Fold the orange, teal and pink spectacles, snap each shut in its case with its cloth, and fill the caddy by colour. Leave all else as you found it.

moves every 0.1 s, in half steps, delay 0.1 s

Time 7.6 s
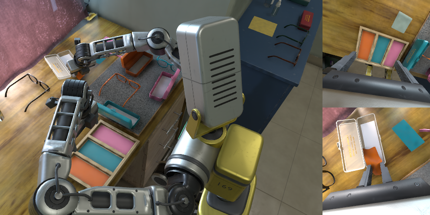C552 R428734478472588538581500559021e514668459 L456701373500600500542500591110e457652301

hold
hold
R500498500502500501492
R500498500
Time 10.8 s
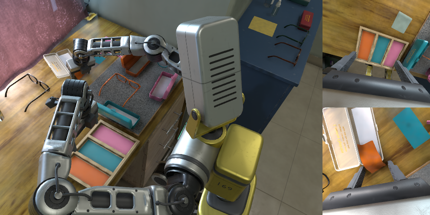C552 R429740478481595526581500559066e511675457 L456701373500600500542500591110e457652301

hold
R499502502500500500468
hold
hold
hold
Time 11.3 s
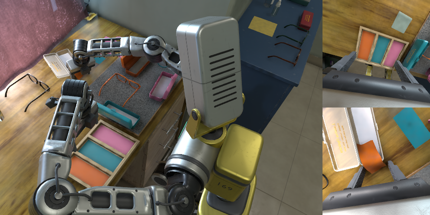C552 R429740478481595526581500559066e510675456 L456701373500600500542500591110e457652301

hold
hold
hold
hold
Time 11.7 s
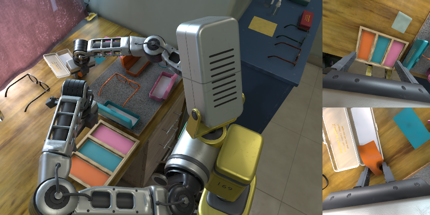C552 R429740478481595526581500559033e511675457 L456701373500600500542500591110e457652301

R500502500500500500490
R500502500500500500490
R500502500500500500490
R500502500500500500490
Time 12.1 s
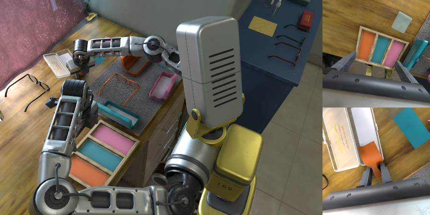C552 R429740478481594526581500559024e511675457 L456701373500600500542500591110e457652301

R500502500500500500490
R500502500500500500493
R500502500500500500493
R500502500500500500495
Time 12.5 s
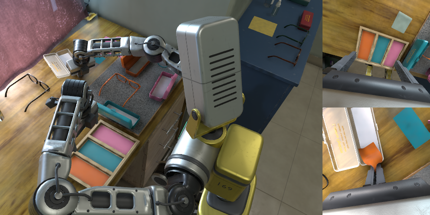C552 R429740478481594527581500559004e511675457 L456701373500600500542500591110e457652301

hold
hold
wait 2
R502486497
R503466495
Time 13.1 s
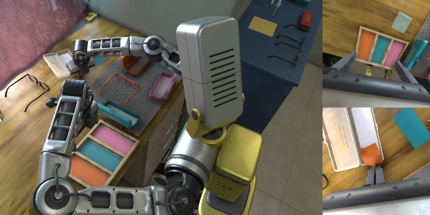C552 R429740478481594527581500559002e511674457 L456701373500600500542500591110e457652301

R506440494
R507422493
R503404495
R501394498
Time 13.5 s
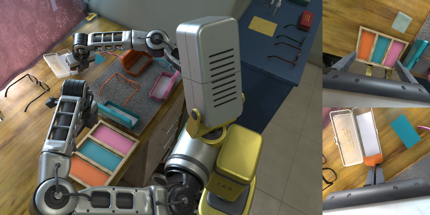C552 R430726477480594527581500559002e513666458 L456701373500600500542500591110e457652301

R503396499498502499500
R512406503498506499500
R542430513494522498500
R575454524488538500500e554454542
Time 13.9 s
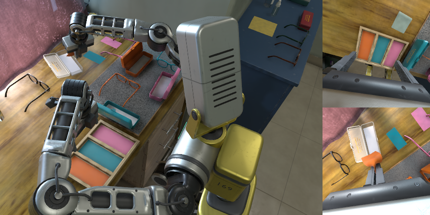C552 R432705477482595526583501556002e515657457 L456701373500600500542500591110e457652301

R596478531484548499500
R605492532484552499500
R610500533482554498500
R610502533482556498500
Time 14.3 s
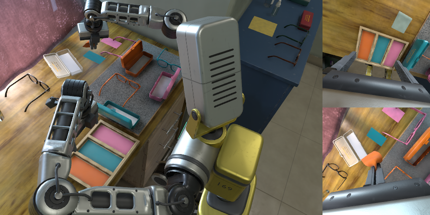C552 R453700484490597521597505523002e533651470 L456701373500600500542500591110e457652301

R610502533482556498500
R610502533482556498500
R608502532482556498500
R605506530482554498500e586510529
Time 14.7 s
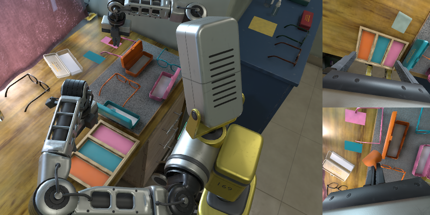C552 R474700490496599512599505486002e547651478 L456701373500600500542500591110e457652301

R590524527485546497500
R570546521489536498500
R539572513494522498500
R514586504e514544516
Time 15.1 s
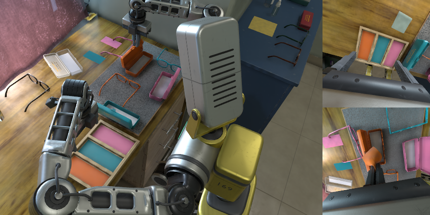C552 R493705495500600501589501454002e564655484 L456701373500600500542500591110e457652301

R502572501
R500548500
R498522499
hold
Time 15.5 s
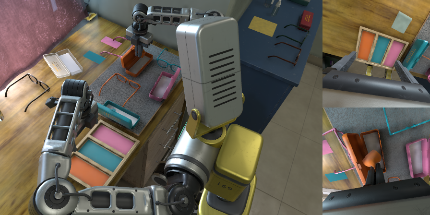C552 R495720496500600500587500450002e566662486 L456701373500600500542500591110e457652301

R500500500
hold
hold
hold
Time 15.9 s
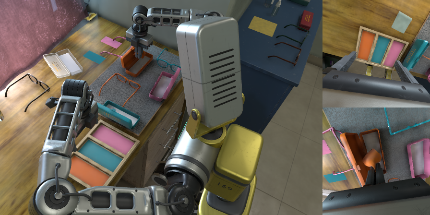C552 R495721496500600500587500451002e566662486 L456701373500600500542500591110e457652301

hold
hold
R501504503500508500500
R505510508500518500500
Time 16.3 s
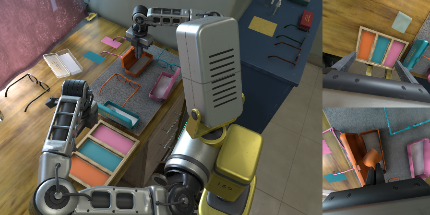C552 R495721496500600500587500451002e566662486 L456701373500600500542500591110e457652301

R510518514500534500500
R512524518500546500500
R510528514500546500500e508522505
R507528507500538500500
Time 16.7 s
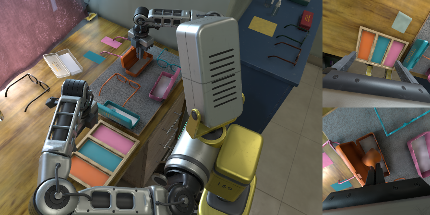C552 R497725499500600500570500429002e568665487 L456701373500600500542500591110e457652301

R497528493
R489528481500502500500
R481528474500490500500
R480526473500484500500
